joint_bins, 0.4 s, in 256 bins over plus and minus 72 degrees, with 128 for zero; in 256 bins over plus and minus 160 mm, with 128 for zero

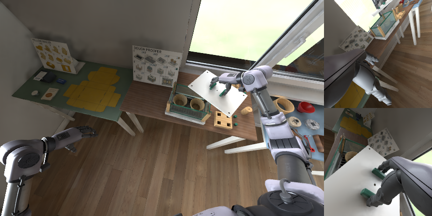R joints 16 55 99 69 -75 -18, 518 -490 1137, 0 0 -100, 89 45 0, 81, tips 15 -1 124, 25 95 125, 5 95 125, -12 43 56, -28 40 51. L joints 5 51 121 78 -82 -32, 435 339 1114, 0 0 -100, -50 87 0, 96, tips 15 12 123, 26 -105 124, 5 -106 125, -16 -106 122, -40 -102 103. Torso joints 610. Base. Head -17 63. Camera 220 -19 1703, 43 -13 -89, -30 -95 0

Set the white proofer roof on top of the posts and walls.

142 110 129 123 107 115 177 128 128 128 128 128 128 128 128 128 128 128 128 128 128 128 128 128 128 128 128 128 255 128 128 128 128 128 128 128 128 128 128 128 128 128 128 128 128 128 128 128 128 128
